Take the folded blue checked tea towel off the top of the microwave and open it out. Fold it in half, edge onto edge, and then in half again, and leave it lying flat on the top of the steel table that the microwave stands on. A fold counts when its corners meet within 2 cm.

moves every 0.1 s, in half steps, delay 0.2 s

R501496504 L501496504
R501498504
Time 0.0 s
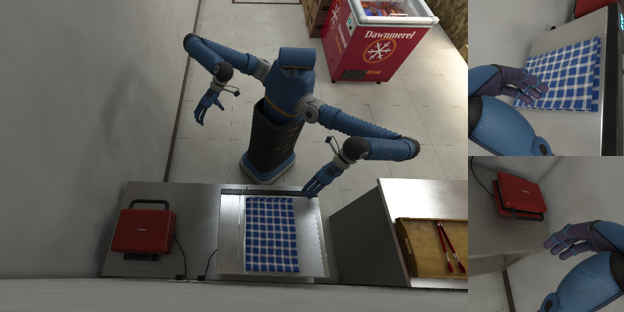C561 R471723432500600500423500436116t515473639i523611642m506611642r489611637e438708555 L587725340500600500577500564116t515527639i523389642m506389642r489389637e707731390

Re499498494 L501498504e499502496
Re497494494 Le501500494
R501498504e497490496 Le503498494
Re497488496 L501498504e503498492
Re495484497 Le503500492
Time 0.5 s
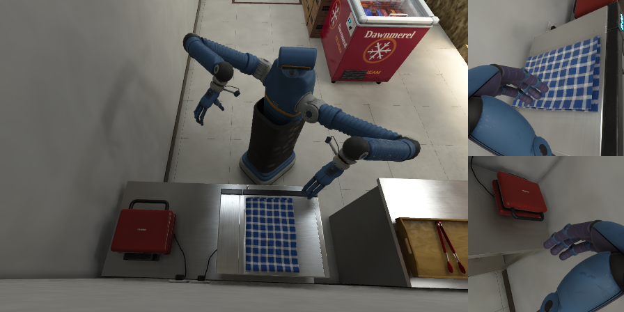C561 R471724432500600500423500436116t515473639i523611642m506611642r489611637e438707555 L587725340500600500577500564116t515527639i523389642m506389642r489389637e707731390

Re496480499 Le505498489
Re494478499 Le505498489
Re494478497 Le504500487
Re494476497 Le502504486
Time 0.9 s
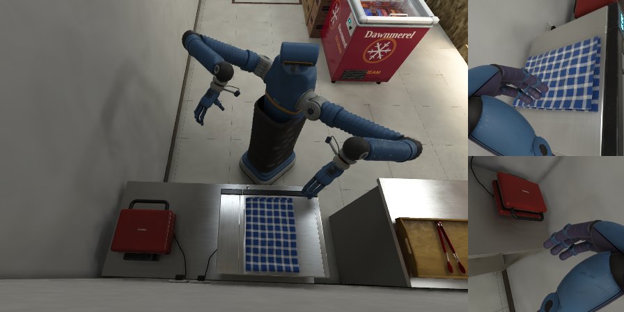C561 R471723432500600500423500436116t515473639i523611642m506611642r489611637e437703556 L587725340500600500577500564116t515527639i523389642m506389642r489389637e708730388

Re494476497 Le500506486
Re494476497 Le500510486
Re494476497 Le498514484
Re493476495 L501496504e494518483
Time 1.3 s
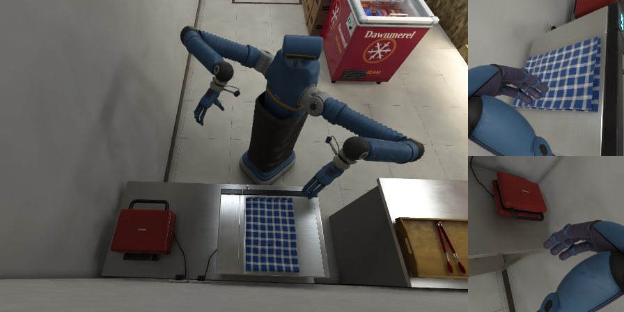C561 R471724432500600500423500436116t515473639i523611642m506611642r489611637e435698557 L587725340500600500577500564116t515527639i523389642m506389642r489389637e709730386

Re495476495 Le491522481
R501496504e495480495 Le487528482
Re495484495 Le485530482
Re497486492 Le486528484
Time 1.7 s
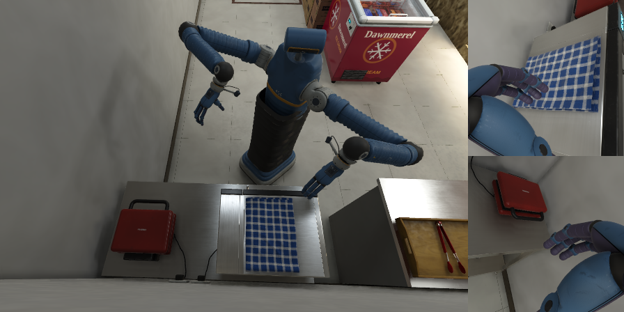C561 R471724432500600500423500436116t515473639i523611642m506611642r489611637e434692557 L587725340500600500577500564116t515527639i523389642m506389642r489389637e708733383

Re497488492 L501494504e486524488
R501496504 Le489520491
L501494504
hold
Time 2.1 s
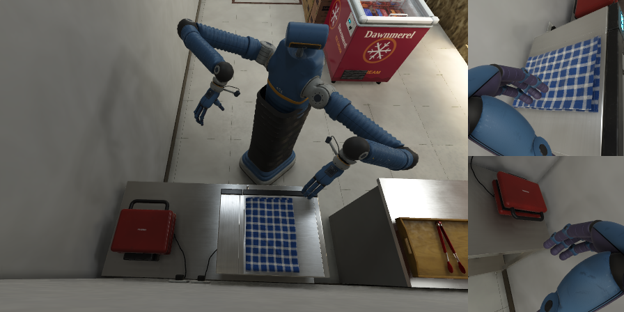C561 R471724432500600500423500436116t515473639i523611642m506611642r489611637e433689558 L587725340500600500577500564116t515527639i523389642m506389642r489389637e705739379

hold
hold
hold
hold
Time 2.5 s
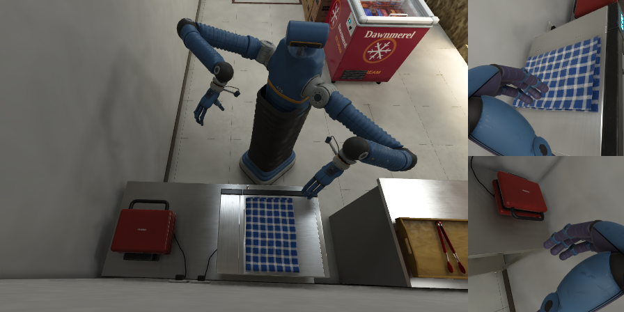C561 R471724432500600500423500436116t515473639i523611642m506611642r489611637e433688558 L587725340500600500577500564116t515527639i523389642m506389642r489389637e705739379

hold
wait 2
L499496504e496512499
L498496502
L498494502500500502500
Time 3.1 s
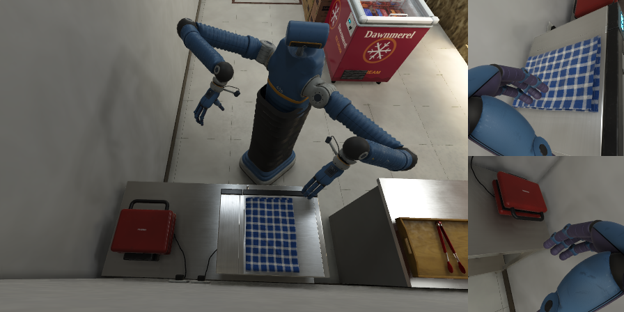C561 R471724432500600500423500436116t515473639i523611642m506611642r489611637e433688558 L587725340500600500577500564116t515527639i523389642m506389642r489389637e705739379

L498498502
Re503502492 L496498501500502502500e494512497
L496494501500502502500e495510493
L496494501e495510493
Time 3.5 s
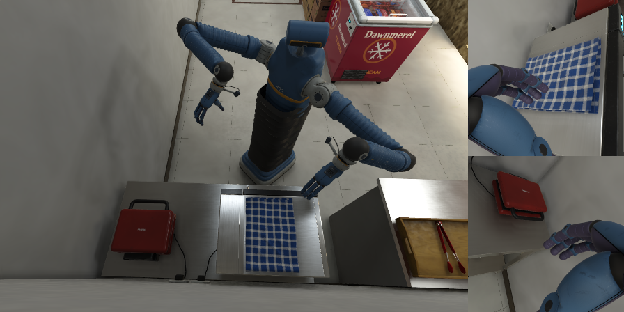C561 R471724432500600500423500436116t515473639i523611642m506611642r489611637e433688558 L586725340499600501577500564116t515527639i523389642m506389642r489389637e704741378

L494494501500502502500
L492496499501502504500e493512495
L492496499501502504500e486520490
L490496499501502504500e482520488
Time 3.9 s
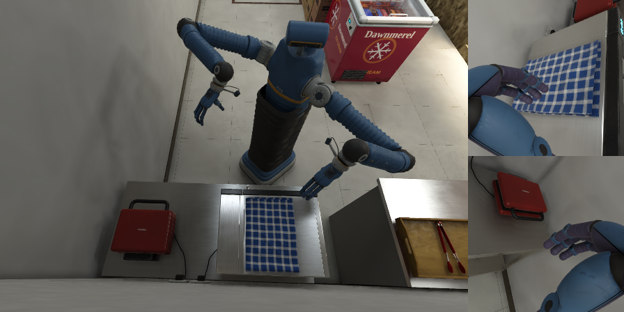C561 R471724432500600500423500436116t515473639i523611642m506611642r489611637e433688558 L585725339497600501578501562116t515527639i523389642m506389642r489389637e703741378

L488494500501502504500e489516491
L488494500501502504500e485512490
L486494500501502504500e487508492
L484492500501504504500e485508490
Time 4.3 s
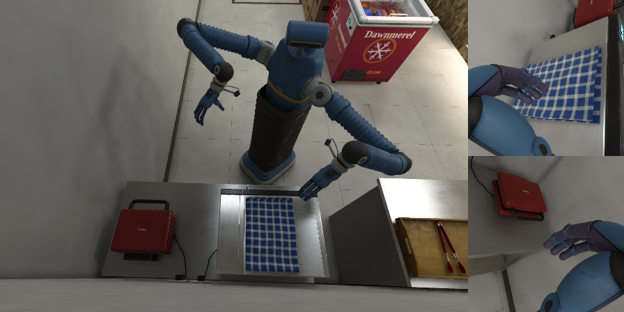C561 R471724432500600500423500436116t515473639i523611642m506611642r489611637e433688558 L583725338494600502579503561116t515527639i523389642m506389642r489389637e701744376

L482492500501504504500e485508490
L480492501501504504500e482512488
L480492501501504504500e480508489
L478490501501504504500e480502489
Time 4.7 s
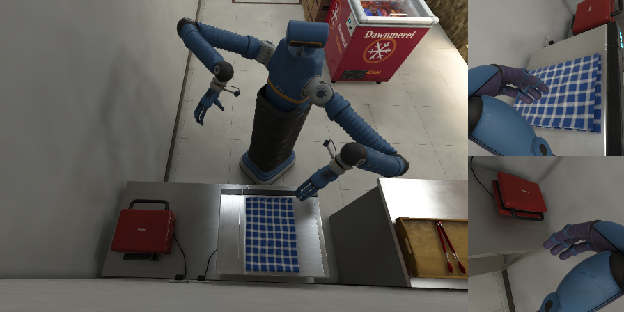C561 R471724432500600500423500436116t515473639i523611642m506611642r489611637e433688558 L579725337492600503580505559116t515527639i523389642m506389642r489389637e698746374

L476488501499504504500e480502489
L474488503499504504500e480500489
L472488504501504504500e476498487
L468490500e474498485
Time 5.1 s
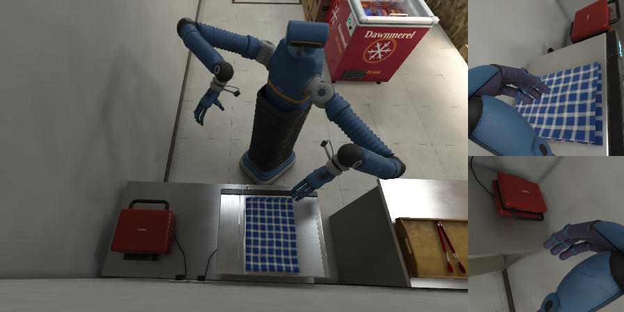C561 R471723432500600500423500436116t515473639i523611642m506611642r489611637e433688558 L574723337489599503582507557116t515527639i523389642m506389642r489388637e694747372

L463502493504498501500e474500485
L460514487508492499500e470498484
L455520482510486499500e465498483
L453522480510484499500e463496483
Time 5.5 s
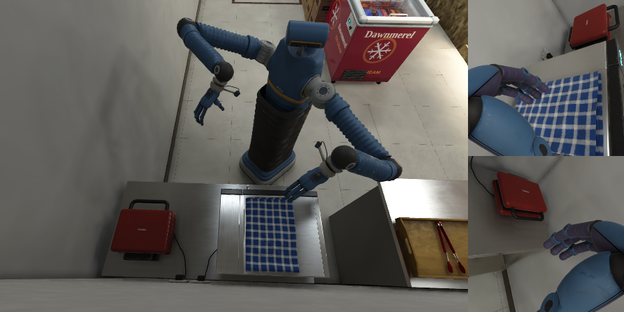C561 R471724432500600500423500436116t515473639i523611642m506611642r489611637e433688558 L566724335488599506582507557116t515527639i523389642m506389642r489388637e688746369

L451526482510482497500e463494483
L451522482510482497500e461488483
L451522484507482495500e461486483
L453520484505482495500e459482483
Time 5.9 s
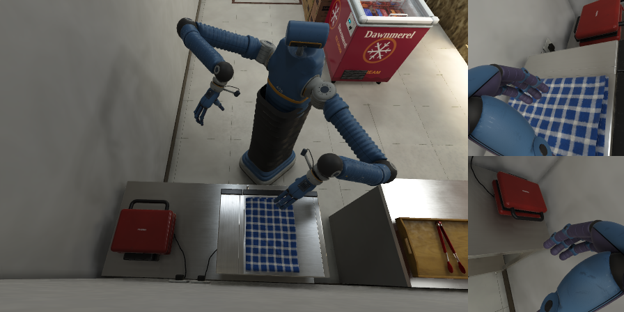C561 R471723432500600500423500436116t515473639i523611642m506611642r489611637e433688558 L556730331489599513574500567116t515527639i523389642m506389642r489388637e680745365

L455518484505482495500e462484485
Re501500490 L455514484503482495500e462478487
Re501500490 L458514486501482496500e466472488
L463514483501480494500e466474490
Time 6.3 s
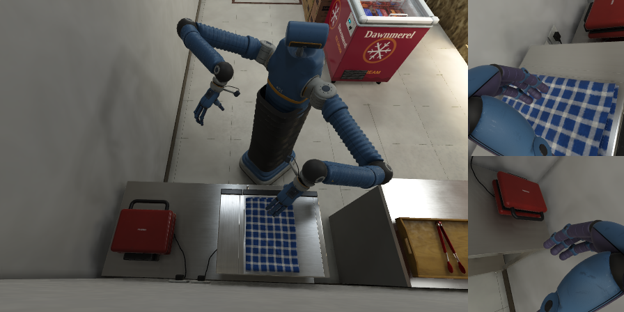C561 R471723432500600500423500436116t515473639i523611642m506611642r489611637e433688558 L546735327491598517565493576116t515527639i523389642m506389642r489388637e672742362

L465510482499482494500e464474491
L467504482497482494500e467466492
L472506484497482494500e469468494
L475500481495480495500e473470496
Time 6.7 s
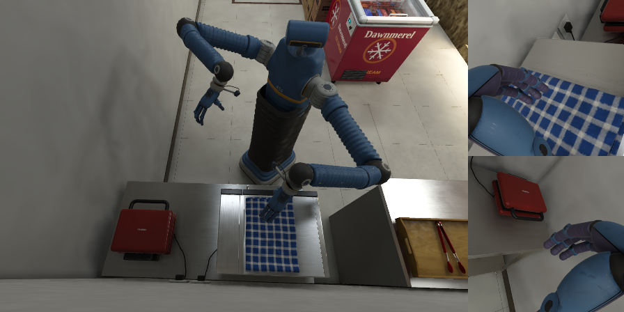C561 R471723432500600500423500436116t515473639i523611642m506611642r489611637e433687558 L538738322493598516553490584116t515527639i523389642m506389642r489388637e665735360

L479498481495482495500e471470496
L481496480495482497500e475468497
L487498480494482497500e478466499
L489494481493482495500e476466499
